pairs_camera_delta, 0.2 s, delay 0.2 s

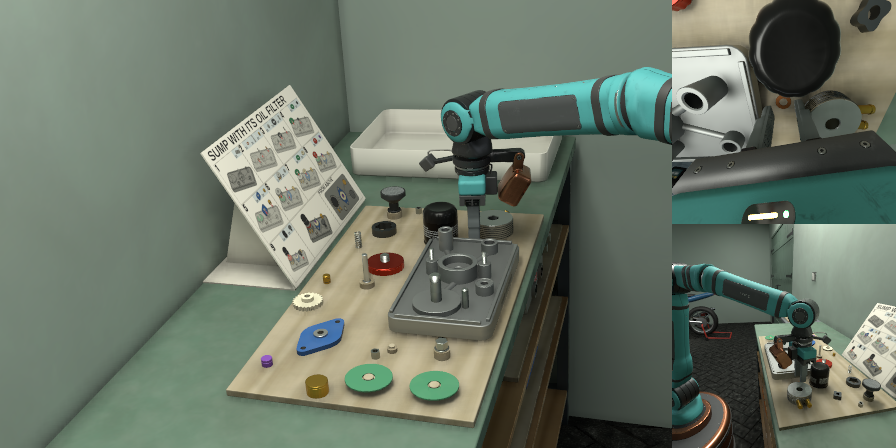R 262 11 1727, 10 91 40, 16 -42 90, 30. Camera 788, -10 -91 -41

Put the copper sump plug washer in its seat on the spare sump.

position x=-3 y=+1 z=-1 rotation rx=+0.5 ry=+5.4 rz=+2.4
